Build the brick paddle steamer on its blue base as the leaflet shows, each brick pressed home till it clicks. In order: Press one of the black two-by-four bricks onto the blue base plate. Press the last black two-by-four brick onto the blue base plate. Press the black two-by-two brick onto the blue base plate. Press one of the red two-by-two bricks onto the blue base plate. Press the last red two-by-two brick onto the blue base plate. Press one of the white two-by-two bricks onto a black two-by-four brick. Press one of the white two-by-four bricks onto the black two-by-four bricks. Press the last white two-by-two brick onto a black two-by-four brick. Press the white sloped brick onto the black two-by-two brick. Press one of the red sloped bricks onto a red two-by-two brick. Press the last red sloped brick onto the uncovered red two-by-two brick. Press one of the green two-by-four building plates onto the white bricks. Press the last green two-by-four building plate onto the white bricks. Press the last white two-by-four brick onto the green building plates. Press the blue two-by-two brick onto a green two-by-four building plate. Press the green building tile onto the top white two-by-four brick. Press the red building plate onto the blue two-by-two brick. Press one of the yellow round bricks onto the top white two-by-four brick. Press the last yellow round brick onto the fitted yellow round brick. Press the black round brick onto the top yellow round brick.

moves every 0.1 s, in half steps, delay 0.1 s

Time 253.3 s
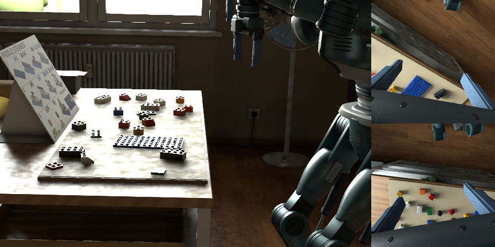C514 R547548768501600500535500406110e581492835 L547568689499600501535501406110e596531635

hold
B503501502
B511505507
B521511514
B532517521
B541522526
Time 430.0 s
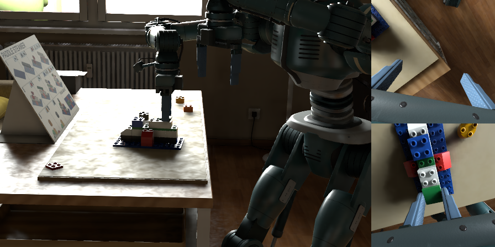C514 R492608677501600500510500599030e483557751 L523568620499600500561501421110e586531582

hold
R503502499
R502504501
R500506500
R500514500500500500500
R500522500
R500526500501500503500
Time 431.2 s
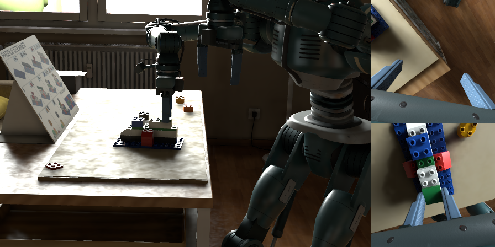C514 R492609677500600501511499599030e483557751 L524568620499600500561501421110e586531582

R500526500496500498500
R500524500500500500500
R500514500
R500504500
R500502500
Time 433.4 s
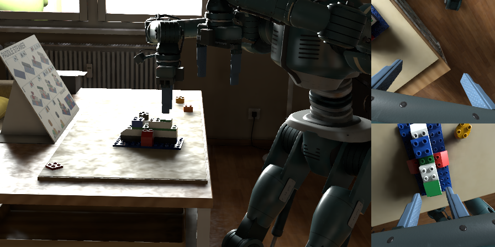C514 R493602677501600499511501599045e483554751 L523568620499600500561501421110e586531582

B504505500
B508511500
B513517500
B516522500
B519526500
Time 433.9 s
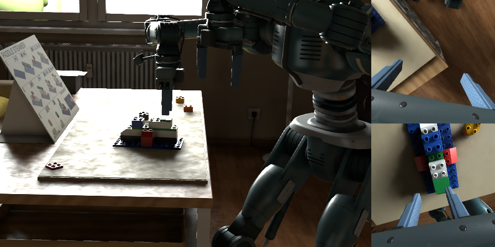C514 R493602670501600499511501599045e483554746 L523568614499600500561501421110e586531577

B522530500
B525533500
B527535500
B527536500
B527537500
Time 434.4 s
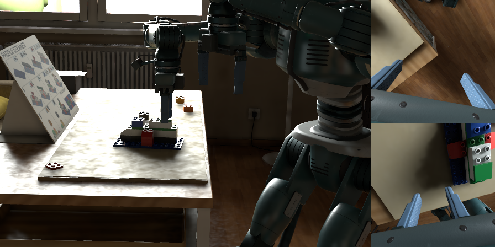C514 R493602649501600500511500599045e483554726 L523568592499600500561501421110e586531557

B527536500
B526534500
B524532500
B521529500
B518525500
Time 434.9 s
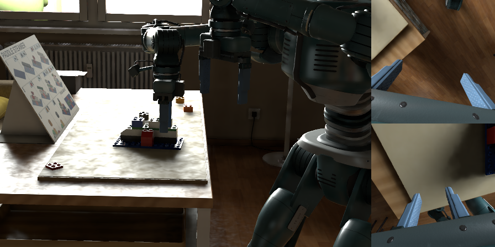C514 R493602626501600500511500599045e483554703 L524568569499600500561501421110e587531534

B515520500
B511514500
R499500502 B507509500
hold
hold
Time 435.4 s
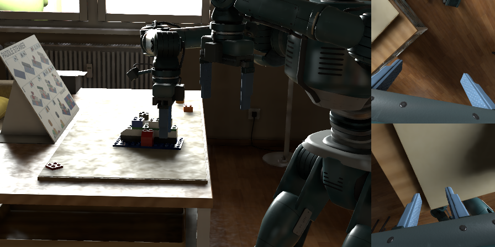C514 R493602616501600500511500599045e483554690 L524568559499600500561501421110e587531522

hold
hold
hold
R484504501500504500500
R462508503500508500500
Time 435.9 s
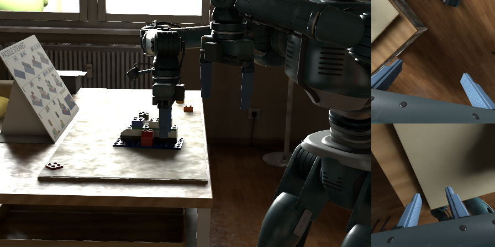C514 R493602616501600499511500599045e483554690 L524568559499600500561501421110e587531521

R438514506500514500500
R420516506500520500500
R407518505500526500500
R401520507500528500500
R401522509501528503500
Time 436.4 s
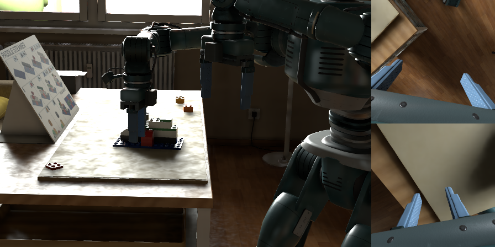C514 R471607617501600500531500595045e484555691 L524568559499600500561501421110e587531521

R401522507501530503500
R400522506499530502500
R401520507499528502500
R401520507500528500500
R401520504502528501500
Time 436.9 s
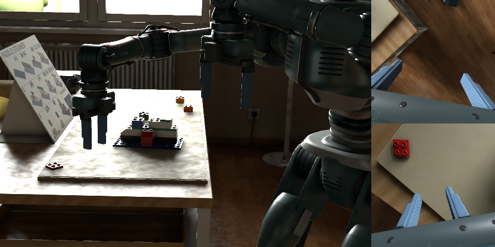C514 R447612619501600500552500585045e483556686 L524568559499600500561501421110e587531521

R405520505501526503500
R416518506501522503500
R435512504499516502500
R454508501499510502500
R475504500501506503500
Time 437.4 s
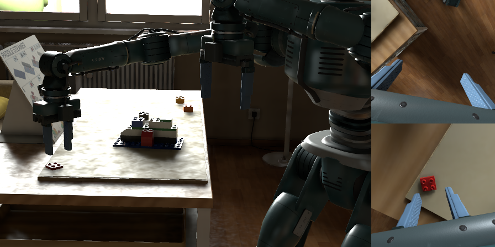C514 R426617621501600500568499573045e483557670 L524568559499600500561501421110e587531521

hold
hold
hold
hold
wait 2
R502500501
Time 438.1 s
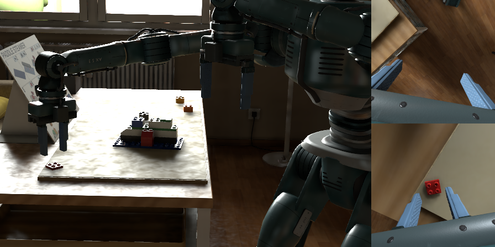C514 R424617621500600500570500572045e483556666 L524568559499600500561501421110e587531521

hold
hold
hold
R501520498500502500500
R501538498500506500500
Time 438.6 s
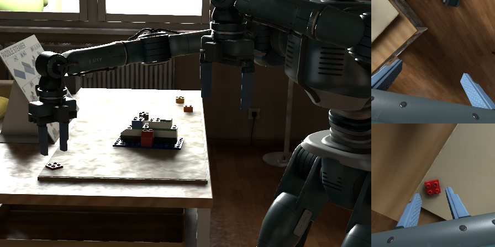C514 R424617621500600500570500572045e483556667 L524568559499600500561501421110e587531521

R501546498
R498542499
R500526500
R500508500
hold
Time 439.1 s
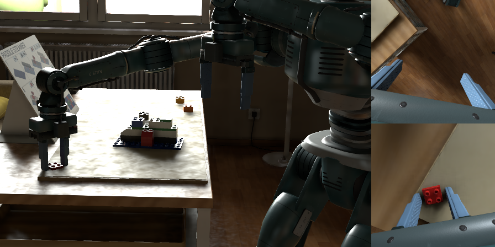C514 R424627621500600500571500570045e484561664 L524568559499600500561501421110e587531521

hold
R500500500500500500460
R500500500500500500460
R500500500500500500460
R500500500500500500467
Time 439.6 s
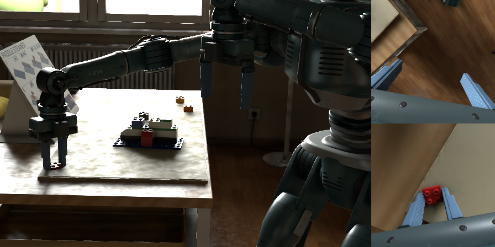C514 R424627621500600500571500570031e484561664 L524568559499600500561501421110e587531521

hold
hold
R500490500
R500472500
R500460500
R500456500
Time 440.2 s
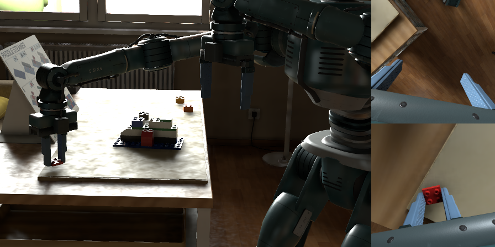C514 R424623621500600500572500570030e484560665 L524568559499600500561501421110e587531521

R500468500
hold
R500498500
hold
hold
R513496514500496500500
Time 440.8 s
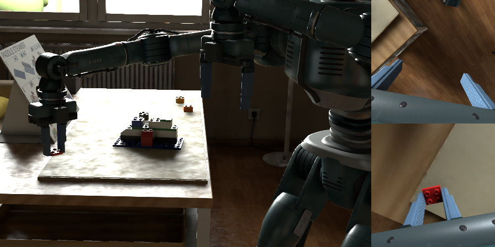C514 R424618621500600500571500570030e483557667 L524568559499600500561501421110e587531521

R528490533500490500500
R545482557498484499500
R558476571498478499500
R567474583499472497500
R571474585501470498500
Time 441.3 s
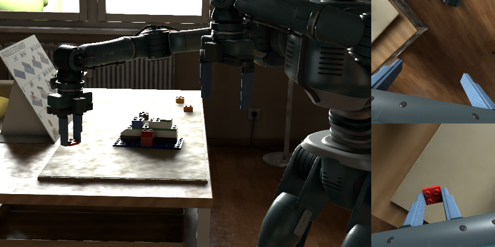C514 R435614633499600500561501579030e483556687 L524568559499600500561501421110e587531521

R573474585501468498500
R571474585499468497500
R570474586499468497500
R570472586501468498500
R570472586501470498500
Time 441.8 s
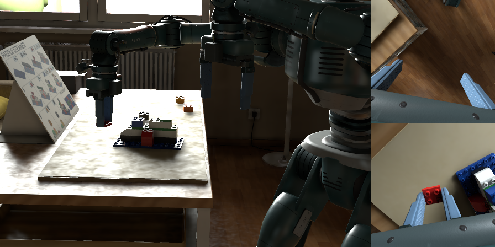C514 R453607656499600499536501593030e493552716 L524568559499600500561501421110e587531521

R570474586501470498500
R569484584501472498500
R564494576501476498500
R545512553499484497500
R524526528499490497500
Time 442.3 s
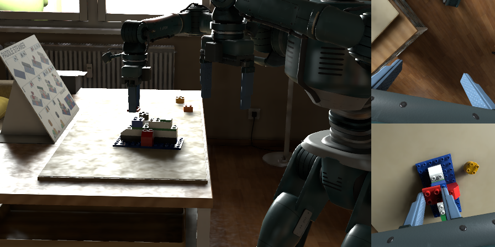C514 R471602677500600500513500599030e512544738 L524568559499600500561501421110e587531521

R508522511501496498500
hold
R500500500
hold
R500502500
R499508497
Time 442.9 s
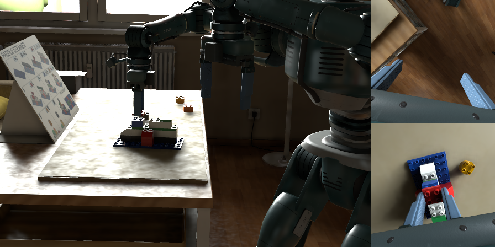C514 R473606679501600500510500599030e515542740 L524568559499600500561501421110e587531521

R497516496499498502500
R499514497
R500508500
hold
hold
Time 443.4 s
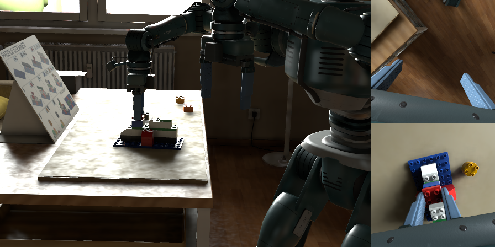C514 R472608679500600499509501600030e515542740 L524568559499600500561501421110e587531521

R500512500
R500522500
R499524502501500503500
R499526502501500503500
R499526502503500499500
R501526503504500493500
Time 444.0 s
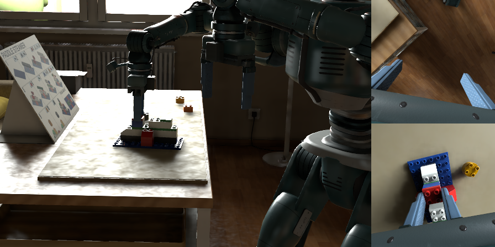C514 R472609679499600500510500600030e515542740 L524568559499600500561501421110e587531521

R502526501497500494500
R500526500493500496500
R500526500496500498500
R500524500500500500500
R500514500
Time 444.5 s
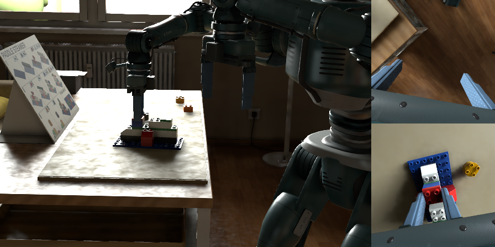C514 R472609679500600499510501600030e515542740 L525568559499600500561501421110e587531521

R499504502
R500500500
hold
hold
hold
R500500500500500500515
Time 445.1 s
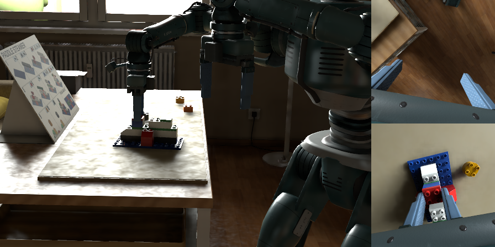C514 R472609679500600499510501600030e515542740 L524568559499600500561501421110e587531521

R500500500500500500514
hold
hold
R499498502
R501480503
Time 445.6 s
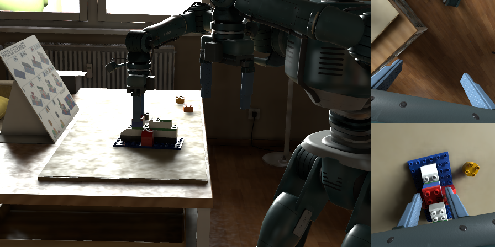C514 R472609679500600499510501600044e515542740 L524568559499600500561501421110e587531521

R502462510e511502510
R509458539500494500500
R517468575500490500500
R525486599501486498500
R526504606501484498500
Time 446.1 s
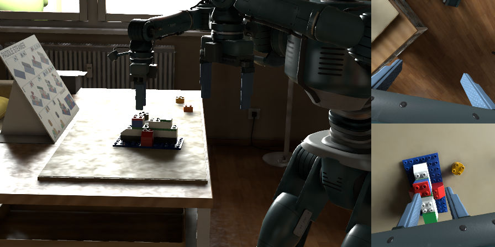C514 R474601687500600499506501600044e523540745 L524568559499600500561501421110e587531521

R526514611502484501500e590484531
R526514611502484501500
R524514610500482500500
R526516611501482498500
R527516609500482500500
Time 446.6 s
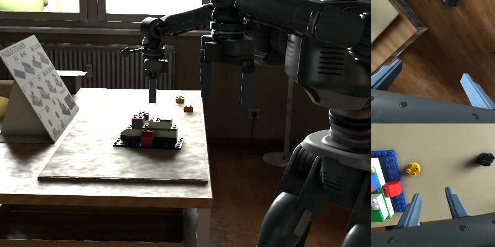C514 R481604716500600499491501600044e545535752 L524568559499600500561501421110e587530521

R527516609502480501500e561498505
R526516611502480501500e548506503
R524516610500482500500e542506502
R525514608500482500500e531506501
R525514608503480499500e522508500
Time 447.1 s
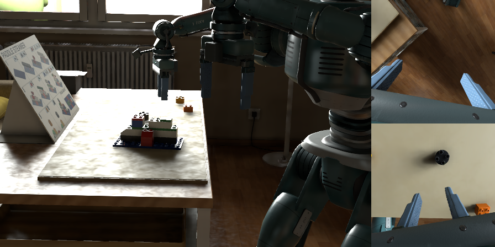C514 R488608745500600499474501597044e560534753 L524568559499600500561501421110e587530521

R526516611503480499500
R527516609502482501500
R526514611502482501500
R525514608500482500500e492522503
R525516608500482500500e482530504
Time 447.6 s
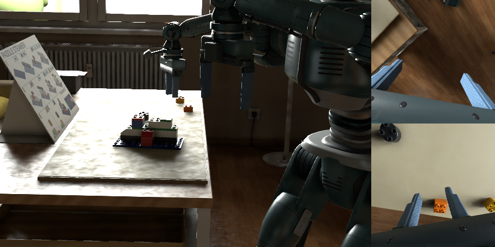C514 R494612774500600500458500591044e564537753 L524568559499600500561501421110e587531521

R525516608502484501500e476530503
R524516605503484499500
R521514597503486499500
R516510574502488501500
R511506553500492500500
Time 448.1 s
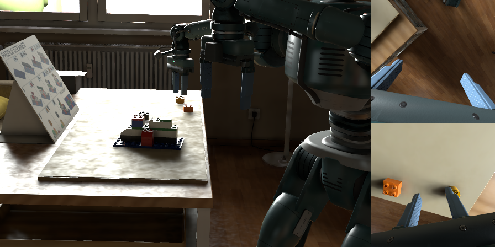C514 R501616802500600500445500584044e556545754 L524568559499600500561501421110e587531521

R504502527
hold
hold
R500500500
R499504502
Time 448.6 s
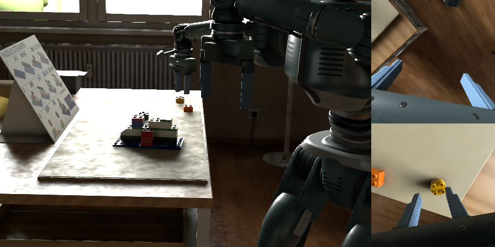C514 R502617809500600499442500582044e550548753 L524568559499600500561501421110e587531521

R494516508
R488528514
R490534511
R495534504
R499520502
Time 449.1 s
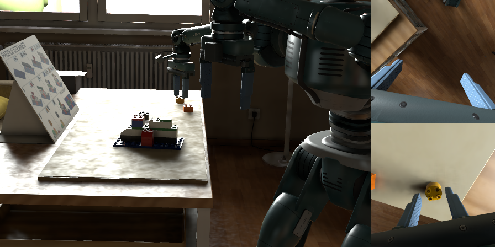C514 R501622811500600499442501582044e544552752 L524568559499600500561501421110e587531521

hold
R500500500
hold
R500500500500500500460
R500500500500500500460
R500500500500500500460
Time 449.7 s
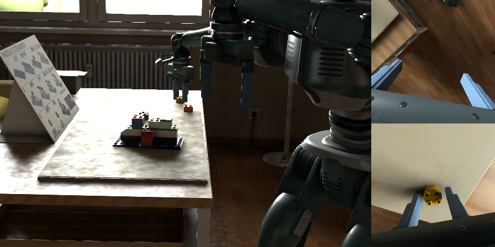C514 R501624812500600500443500582044e543554752 L524568559499600500561501421110e587531521

R500500500500500500464
hold
hold
R498498499
R498482499
R500466500
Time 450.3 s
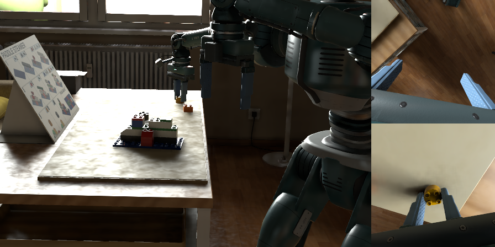C514 R501624812500600500443500582030e543553752 L524568559499600500561501421110e587531521

R502458501
R502462501
R500476500
hold
R500500500
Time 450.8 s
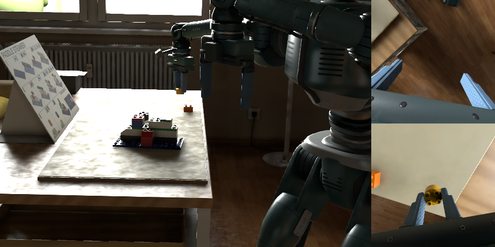C514 R501615812500600500443500582030e545548752 L524568559499600500561501421110e587531521

hold
R499500497
R497498480500502500500
R495496459500504500500
R492492433500508500500e567476506
R490488411500512500500
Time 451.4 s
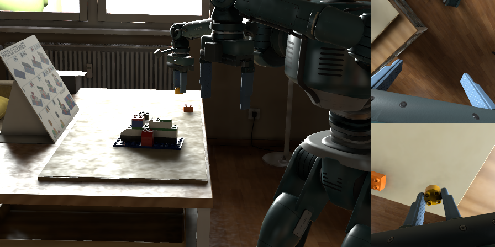C514 R500615807500600500444500583030e550546753 L524568559499600500561501421110e587531521

R486488398500514500500
R485488391499516502500
R486488389497516501500
R486486389498518499500e522476496
R485488391498518499500e515484497
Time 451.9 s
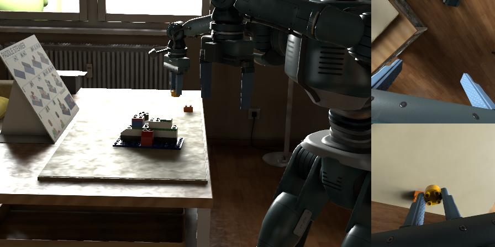C514 R497612781500600501455499589030e564537753 L524568559499600500561501421110e587530521

R485488391498518499500e508486497
R485488391498518499500
R485488391498518499500
R484488392500518500500
R485488391500518500500e475494500
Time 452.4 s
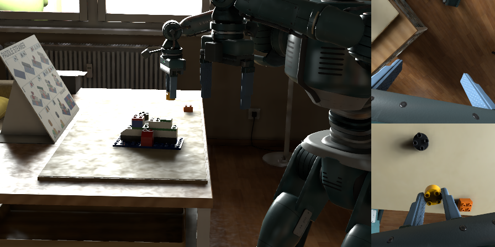C514 R493608752500600501470500595030e565532753 L524568559499600500561501421110e587531521

R485488391498518499500e468500501
R485486391497518501500e462502500
R485488391498518499500e453500500
R485488391500518500500e440506498
R485488391500518500500e432514496
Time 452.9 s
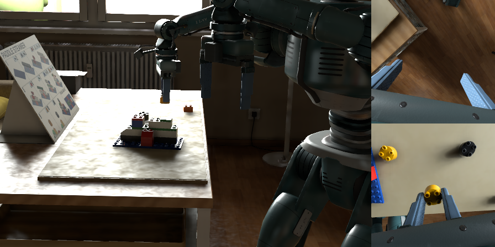C514 R489605723500600500486500599030e555531752 L524568559499600500561501421110e587531521

R485486391497516501500
R485488391498516499500
R487488392498516499500
R485490395500516500500
R487494405500514500500
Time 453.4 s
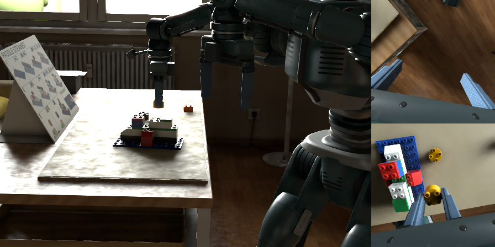C514 R486602694501600500501500600030e535536749 L524568559499600500561501421110e587530521

R491506427500510500500
R495514457
R499510481
hold
R500500500
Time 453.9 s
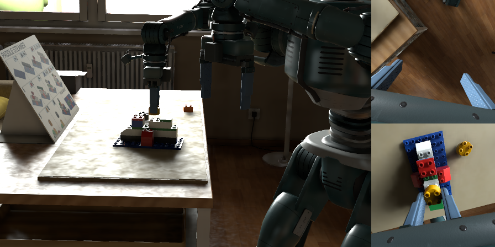C514 R484603678501600501508499600030e520540743 L524568559499600500561501421110e587530521

hold
R500502500
R500512500498500499500
R501520498
R500518500
hold
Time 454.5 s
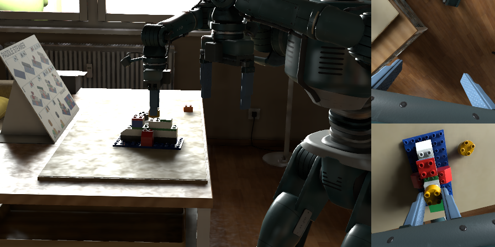C514 R484605678501600500508500600030e519540743 L524568559499600500561501421110e587530521

R500502500499500502500
hold
hold
R503502499
R504500500
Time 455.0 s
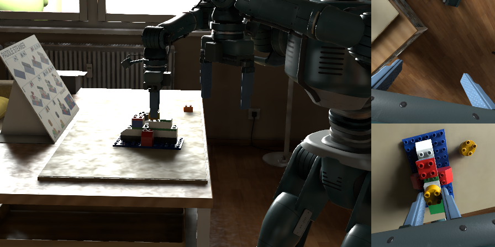C514 R484606678501600499508501600030e520540743 L524568559499600500561501421110e587530521

R505502498
hold
R501502498
R500506500
R500512500
R500518500
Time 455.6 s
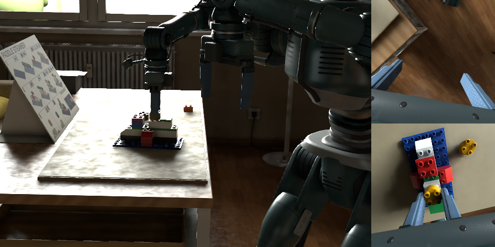C514 R484606677500600499508500600030e520540743 L524568559499600500561501421110e587530521

R500522500499500502500
R498522499501500503500
R500522500503500499500
R502522501504498493500
R502522501497500492500
